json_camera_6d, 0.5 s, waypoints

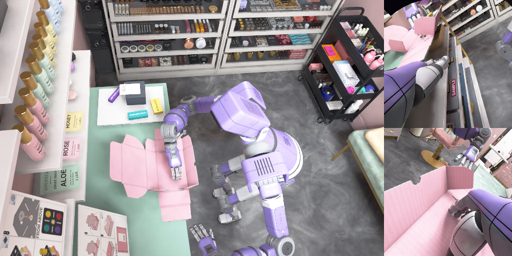R -87 204 1461, -13 57 81, 33 80 -51, 96, tips 16 -12 122, 21 106 124, 4 106 125, -13 107 122. L 65 554 1322, -12 45 88, 42 83 -37, 28, tips 55 -104 74, 27 -143 97, 4 -150 106, -18 -145 98. Base. Camera 2180, 8 -53 -84
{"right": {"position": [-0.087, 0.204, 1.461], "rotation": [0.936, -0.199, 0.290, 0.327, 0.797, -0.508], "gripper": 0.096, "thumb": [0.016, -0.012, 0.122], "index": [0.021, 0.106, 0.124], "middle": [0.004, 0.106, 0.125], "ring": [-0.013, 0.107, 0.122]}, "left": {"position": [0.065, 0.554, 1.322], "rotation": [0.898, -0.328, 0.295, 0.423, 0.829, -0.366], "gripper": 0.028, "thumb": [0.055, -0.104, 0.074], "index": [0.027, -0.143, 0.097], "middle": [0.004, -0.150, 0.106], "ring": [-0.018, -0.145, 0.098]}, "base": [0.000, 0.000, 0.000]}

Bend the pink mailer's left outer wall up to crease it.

{"right": {"position": [-0.086, 0.208, 1.469], "rotation": [0.936, -0.210, 0.283, 0.331, 0.802, -0.498], "gripper": 0.088, "thumb": [0.016, -0.008, 0.123], "index": [0.022, 0.107, 0.124], "middle": [0.006, 0.104, 0.127], "ring": [-0.013, 0.107, 0.122]}, "left": {"position": [0.065, 0.559, 1.331], "rotation": [0.894, -0.333, 0.298, 0.429, 0.828, -0.360], "gripper": 0.028, "thumb": [0.056, -0.104, 0.074], "index": [0.027, -0.143, 0.098], "middle": [0.004, -0.153, 0.102], "ring": [-0.018, -0.145, 0.098]}, "base": [0.000, 0.000, 0.000]}
